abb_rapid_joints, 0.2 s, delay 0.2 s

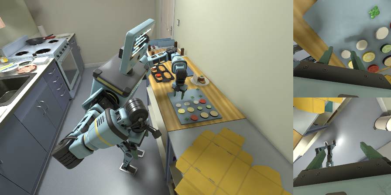R joints 157 76 -96 113 112 -115 41, 378 -411 256, 0 0 -100, 0 -100 0, 110. L joints -48 131 78 120 98 -84 143, 434 207 76, -1 0 -100, 96 -29 -1, 57. Torso joints 389. Base. Camera 565 -743 823, -31 72 -62, 93 36 -6
T_ROB_R: MoveAbsJ [156.8,76.5,-95.9,112.8,111.7,-115.1,40.7], vmax, fine, tool0;
T_ROB_R: g_MoveTo 110.0;
T_ROB_L: MoveAbsJ [-47.5,130.9,77.6,120.3,97.6,-84.2,142.7], vmax, fine, tool0;
T_ROB_L: g_MoveTo 56.6;
Set_torso [388.8];
Set_base [0.0,0.0,0.0];

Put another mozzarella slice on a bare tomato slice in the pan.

T_ROB_R: MoveAbsJ [157.0,76.4,-95.8,112.7,111.9,-115.3,40.8], vmax, fine, tool0;
T_ROB_L: MoveAbsJ [-49.6,138.8,75.1,116.5,95.3,-79.6,146.6], vmax, fine, tool0;
Set_torso [387.2];
Set_base [-0.1,0.1,0.0];
